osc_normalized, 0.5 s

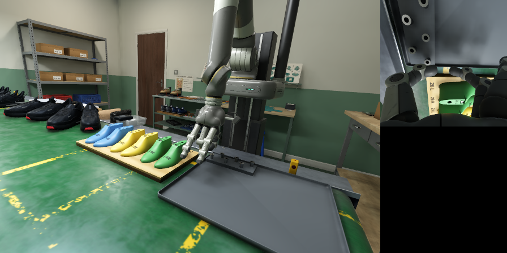R 417 50 59, 5 1 -100, 99 10 5, 25, tips 0 -26 158, 30 124 157, 0 23 160, -30 124 157. Base. Camera 968 358 317, -78 -57 -26, -60 80 7

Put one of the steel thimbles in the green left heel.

[0.000, 0.000, 0.000, 0.000, 0.000, 0.000, 0.66, 0.000, 0.000, 0.000, 0.000, 0.000, 0.000, 0.000, 0.000, 0.000, 0.000, 0.000, 0.000, -0.243, 0.000, 0.000]
